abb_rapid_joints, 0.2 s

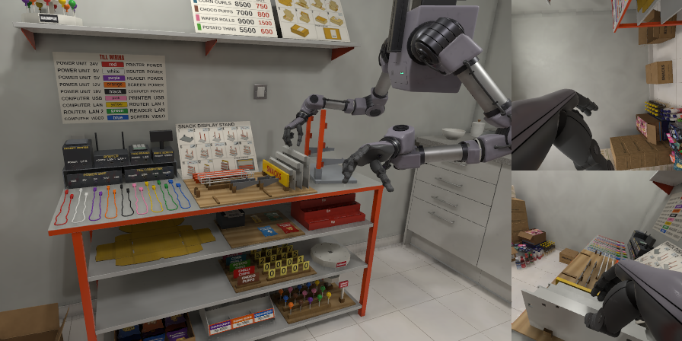R joints -5 44 105 74 -63 -16, 435 -355 198, -11 33 -94, 89 45 5, 28, tips 15 25 124, 22 68 126, 5 68 126, -11 40 66, -27 38 59. L joints -48 11 128 -70 -54 31, 235 435 275, 5 86 -51, -98 -6 -21, 96, tips 15 12 123, 26 -105 124, 5 -106 125, -16 -106 122, -40 -102 103. Torso joints 637. Base. Camera 431 1295 555, 11 -95 -29, -99 -12 2
T_ROB_R: MoveAbsJ [-4.9,44.0,105.3,73.9,-62.7,-15.5], vmax, fine, tool0;
T_ROB_R: g_MoveTo 28.1;
T_ROB_R: Set_thumb [14.9,25.2,124.4];
T_ROB_R: Set_index [22.3,68.1,125.6];
T_ROB_R: Set_middle [5.0,68.4,125.6];
T_ROB_R: Set_ring [-11.3,40.4,65.5];
T_ROB_R: Set_little [-27.1,37.7,59.1];
T_ROB_L: MoveAbsJ [-47.8,11.0,127.9,-69.8,-54.5,31.0], vmax, fine, tool0;
T_ROB_L: g_MoveTo 96.0;
T_ROB_L: Set_thumb [15.1,12.0,123.1];
T_ROB_L: Set_index [25.9,-105.4,124.4];
T_ROB_L: Set_middle [5.0,-106.2,125.3];
T_ROB_L: Set_ring [-16.1,-106.3,121.7];
T_ROB_L: Set_little [-39.7,-102.0,103.2];
Set_torso [637.3];
Set_base [0.0,0.0,0.0];

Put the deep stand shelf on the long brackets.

T_ROB_R: MoveAbsJ [-4.1,42.2,104.0,73.7,-64.2,-18.0], vmax, fine, tool0;
T_ROB_R: g_MoveTo 28.2;
T_ROB_R: Set_thumb [15.0,25.0,124.4];
T_ROB_R: Set_index [22.9,68.1,125.6];
T_ROB_R: Set_ring [-11.5,40.4,64.8];
T_ROB_R: Set_little [-27.2,37.9,58.9];
T_ROB_L: MoveAbsJ [-47.8,10.9,127.9,-69.8,-54.4,31.1], vmax, fine, tool0;
Set_base [-0.1,-0.1,0.0];
